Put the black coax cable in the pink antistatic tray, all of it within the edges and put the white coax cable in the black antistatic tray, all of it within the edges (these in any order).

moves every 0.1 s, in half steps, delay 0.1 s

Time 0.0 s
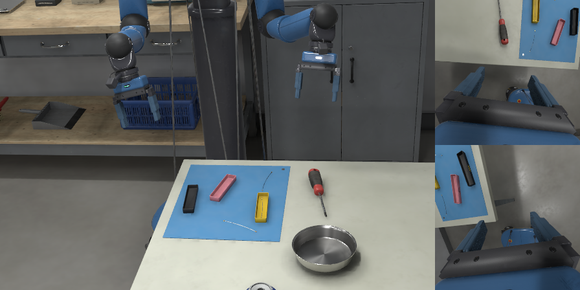C529 R427720687518594473404523517094e418678781 L554709682484592464404495528094e531681772

hold
B502500500
B506499500
B511498500
B517498500
B522498500
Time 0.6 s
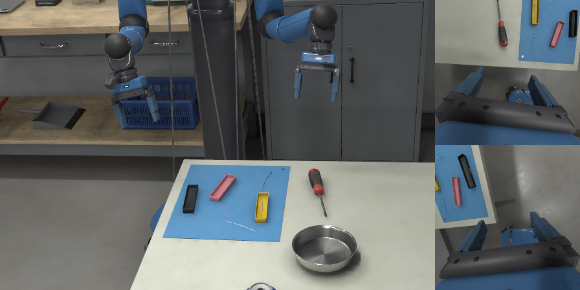C529 R426719684518594472404523517094e417678779 L553709679484592463404495528094e531681769

B526497500
B530496500
B532496501
B534495501
B534495500
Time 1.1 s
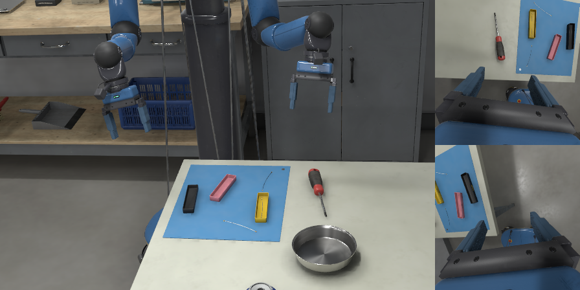C529 R421720668518594473404523517094e412678764 L548709663484592464404495528094e526681755

B534496500
B533496500
B531496500
B528496500
B524497501
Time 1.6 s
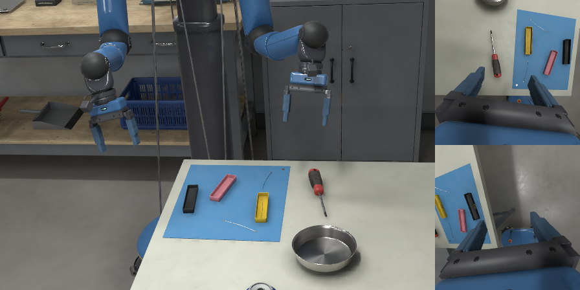C529 R415720650518595473404523517094e406678747 L542709645484592464404495528094e520681737

B520498501
B515498500
B509499500
hold
hold
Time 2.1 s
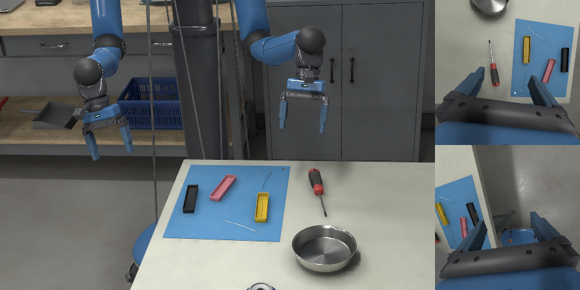C529 R412720642518595473404523517094e403678737 L539709637485592464404495528094e517681728

hold
hold
hold
hold
hold
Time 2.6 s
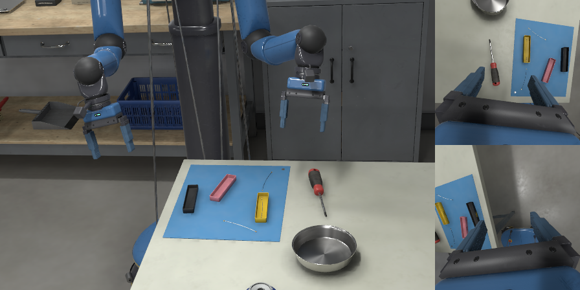C529 R412720643518594473404523517094e403678737 L540709638484592463404495528094e517681728

hold
hold
R501490494494502503500 L494506513500502500460
R502480484489504507500 L485514526500506498460
R503474476485506510500 L475524545500510496460
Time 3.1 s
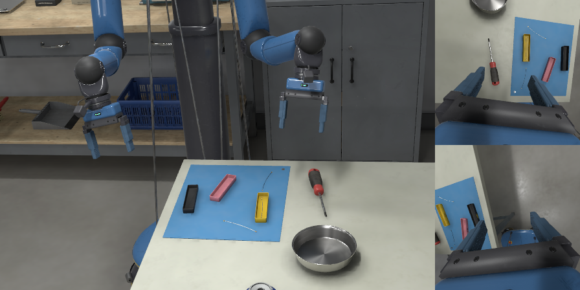C529 R412718641516594469404522517094e403678737 L539710640484592464404495529094e516681729

R501470472483506512500 L465534562500514496460
R501474476484506514500 L459540576500516496460
R500478482486506513500 L457542580500516496460
R501488492493502507500 L457542578500516496469
R500496498 L462538568500514498500
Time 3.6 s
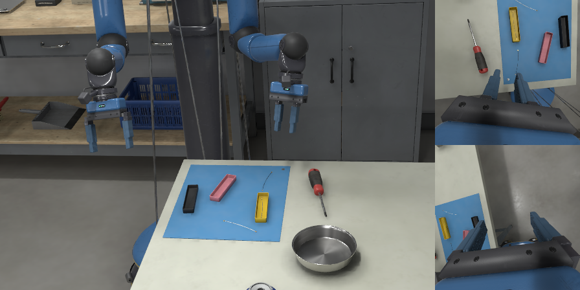C529 R413712635504590457403513520094e405678738 L528720658483593467409499542025e508683747

L472528549500510498500
L485514524500506498500
L495506507
L500502502
R500500500
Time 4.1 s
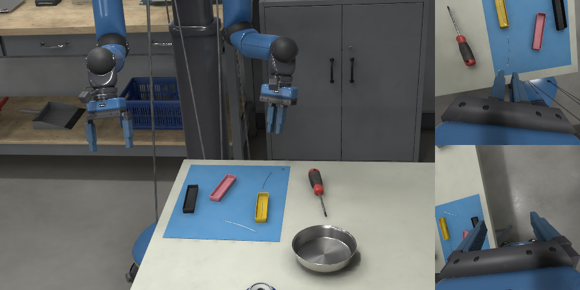C529 R413712635503590457403513519094e405678738 L523726667483593468412500548016e503681759

hold
L500500500
R500510500e500510502 L500510500e500510500
R500526500e500528502 L500526500e500526500
R500540500e500540502 L500540500e500538500
R500546500e500542502 L500546500e500542500
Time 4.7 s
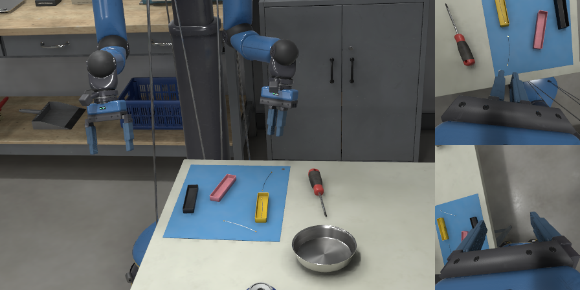C529 R413715635503590457403513519094e405681738 L523729667482593468412500548016e502684759

R500548500e500542504 L500548500e500540500
R500542500e500540502 L500542500e500540500
R500528500e500540500 L500528500e500540500
R500510500e500524498 Le500526498
L500500500
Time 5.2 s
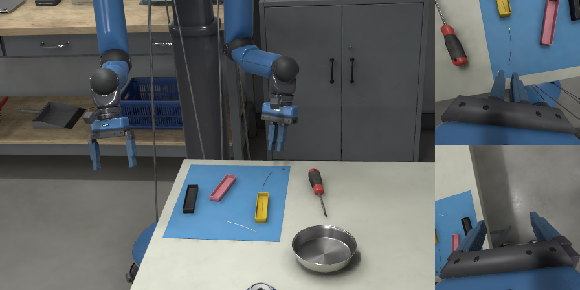C529 R413726635503590457403513519094e405692738 L523740667482593468412500548016e502695759

hold
hold
hold
L496508496
L489516487
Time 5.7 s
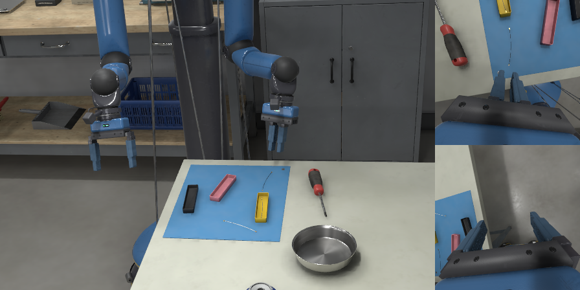C529 R413726635503590457403513519094e405693738 L523741667482593468412500548016e503696759

L483524476500502500500
L479530469
L481532472
L486532480
L493524489
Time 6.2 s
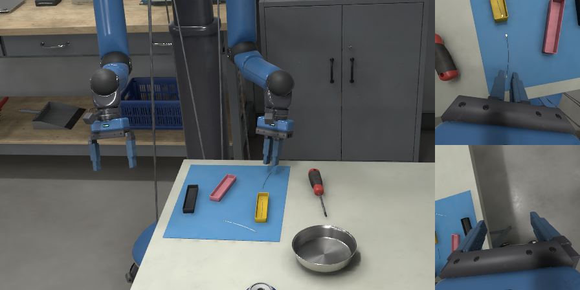C529 R413727635503590457403513519094e405693738 L518749660482593468413500549016e505697756

L498516496
L500512500
L500508500
L500506500
L500506500
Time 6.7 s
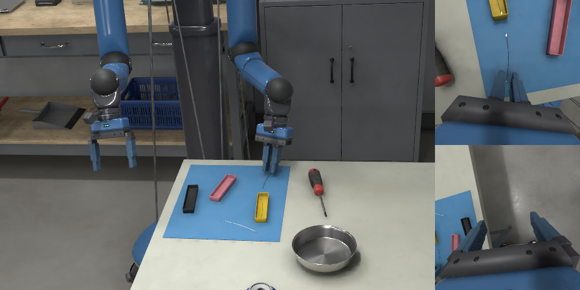C529 R413726635503590457403513519094e405693738 L518753659482593468413500549016e506697755

L500508500
L500506502
L500504502500502500484
hold
L500506502500500500500
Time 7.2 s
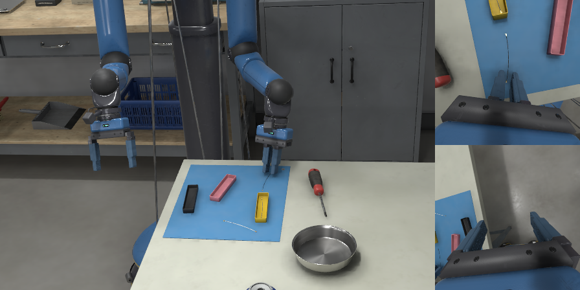C529 R413726635503590457403513519094e405693738 L518754659482593468413500549016e506697755

hold
hold
hold
hold
hold
L500494498
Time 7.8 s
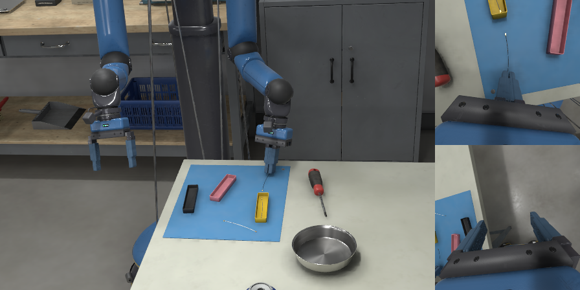C529 R413726635503590457403513519094e405693738 L518754660482593468413500549002e506697755

L500482498
R500500500 L500462498
L496446500
L488430499500502500500
L475424493500504500500
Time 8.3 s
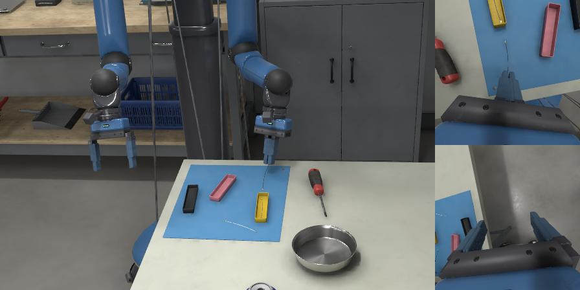C529 R413727635503590457403513519094e405693738 L517744659482593468413500549002e506697755

L449442486500506502500
L426468481502508502500
L416488478500508502500
L416500478500506502500
L425510483500506502500
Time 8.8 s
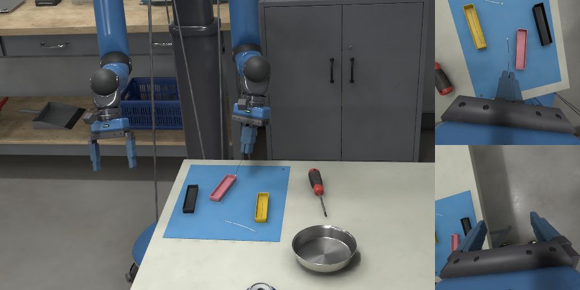C529 R413727635503590457403513519094e405693738 L502733655480593469416500554002e508697751

L441514487500506500500
L461514492
L477512493500502502500
L488508497
L496502500
